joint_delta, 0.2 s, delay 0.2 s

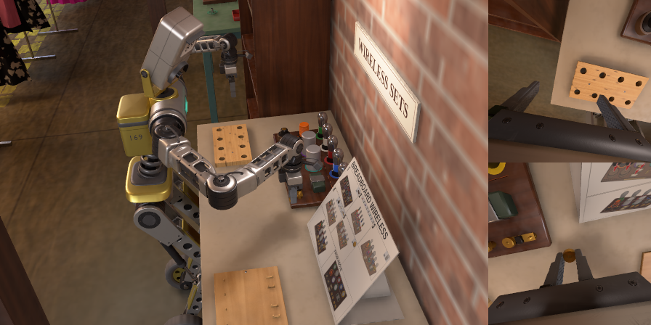R joints 78 60 -78 103 -96 93 -139, 440 -294 103, 0 -1 -100, 2 -100 1, 22. L joints 107 93 -90 128 -80 103 -143, 290 370 192, 0 0 -100, 0 -100 0, 110. Torso joints 375. Base. Camera 241 -1636 1216, 3 82 -58, 99 -9 -7

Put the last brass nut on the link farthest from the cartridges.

R508355489427476504443490 L500500500500501500501500 B500500500
